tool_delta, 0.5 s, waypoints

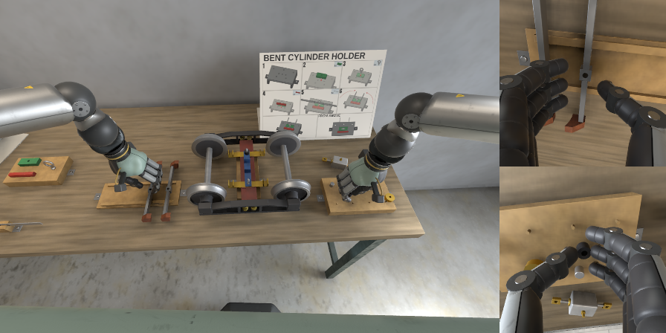R 305 625 356, -6 100 1, -100 -6 -3, 12, tips 0 -14 144, 23 12 146, 0 16 147, -23 13 145. L -310 614 378, 12 99 0, -99 12 -5, 32, tips 0 25 145, 23 -24 146, 0 -24 147, -23 -24 146. Base. Head 1 54. Camera 677, 0 81 58, 100 0 0

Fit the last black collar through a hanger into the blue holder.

R498548402500501495488t500502499i500499500m500495499r500499500 L500500500500500500501t500500500i500500500m500500500r500500500 B500500500 E500500
